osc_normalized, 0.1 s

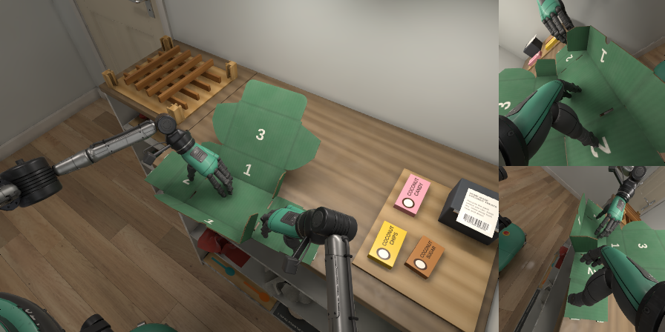R 508 -190 915, 1 -3 -100, 13 99 -3, 76, tips 15 3 125, 21 93 127, 4 96 125, -13 97 122, -27 81 109. L 561 95 874, 0 -1 -100, -11 99 -1, 96, tips 15 13 123, 21 -106 124, 4 -119 123, -13 -107 122, -28 -103 103. Base. Camera 221 -337 1610, 49 39 -78, 57 -82 -5

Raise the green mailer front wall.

[0.069, 0.056, 0.096, 0.012, 0.000, 0.004, -0.24, 0.000, 0.025, 0.001, 0.001, -0.023, 0.001, 0.000, -0.029, 0.000, 0.000, -0.025, 0.000, 0.001, -0.009, -0.002, 0.000, 0.000, 0.000, 0.000, 0.000, 0.000, -0.98, 0.000, 0.000, 0.000, 0.000, 0.000, 0.000, -0.001, 0.010, 0.003, 0.000, 0.000, 0.000, 0.000, 0.000, 0.000, 0.000, 0.000, 0.000]
